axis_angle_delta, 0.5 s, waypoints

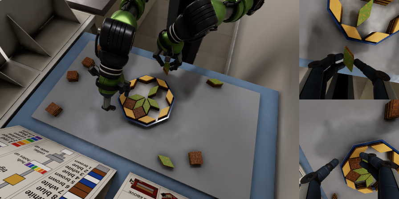R 599 -82 84, 0 0 -100, -99 11 0, 50, tips 0 -34 146, 12 33 147, -12 33 147. L 380 23 80, 0 0 -100, 12 -99 0, 20, tips 0 19 145, 12 -21 146, -12 -16 147. Base. Camera 783 116 587, -41 -17 -90, -39 92 0

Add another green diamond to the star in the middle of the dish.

right position: 5.7 -11.7 0.2; rotation: 0.00 -0.01 -1.00 24.0; gripper: 5.0; thumb: 0.0 0.0 0.0; index: 0.0 0.0 0.0
left position: 10.1 -3.7 0.7; rotation: 0.06 0.16 -0.99 2.1; gripper: 1.7; thumb: 0.0 -0.2 -0.1; index: 0.0 0.1 -0.1; middle: 0.0 0.2 0.0
base: 0.0 0.0 0.0
